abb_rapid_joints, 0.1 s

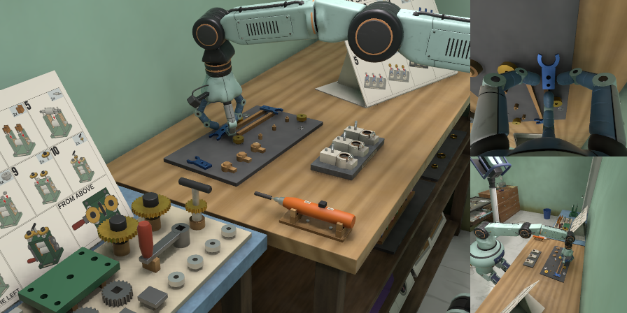R joints -10 68 22 -9 82 51, 672 92 20, -1 -13 -99, 77 -63 8, 31, tips 0 -23 133, 20 11 133, -20 12 132. Torso joints 225. Base. Camera -14 1125 584, 48 -75 -46, -85 -53 -2
MoveAbsJ [-10.2,67.9,22.4,-9.2,82.0,50.8], vmax, fine, tool0;
g_MoveTo 30.6;
Set_thumb [0.0,-23.3,132.7];
Set_index [20.5,11.3,132.7];
Set_middle [-20.1,11.7,132.4];
Set_torso [225.5];
Set_base [0.0,0.0,0.0];

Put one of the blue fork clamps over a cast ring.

MoveAbsJ [-10.2,68.5,21.1,-9.2,82.6,50.8], vmax, fine, tool0;
g_MoveTo 30.5;
Set_thumb [0.0,-23.1,132.6];
Set_index [20.4,11.1,132.8];
Set_middle [-20.0,11.7,132.5];
Set_base [0.0,0.1,0.0];
